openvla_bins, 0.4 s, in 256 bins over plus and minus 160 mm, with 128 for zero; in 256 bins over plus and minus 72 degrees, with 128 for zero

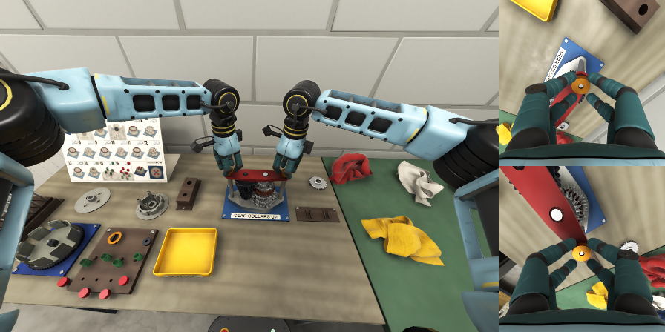R 115 12 520, 0 71 70, 56 -58 59, 15, tips 19 -15 131, 19 16 131, -19 16 132, -19 -16 131. L -66 5 525, 0 71 71, -50 -61 61, 15, tips 19 16 131, 19 -16 131, -19 -15 131, -19 15 131. Base. Head -2 45. Camera 562, 0 -71 -70

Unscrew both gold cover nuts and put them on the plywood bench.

128 130 130 128 187 186 34 128 128 128 128 128 128 128 128 128 128 128 128 128 131 130 127 186 185 34 128 128 128 128 128 128 128 128 128 128 128 128 128 128 128 128 128
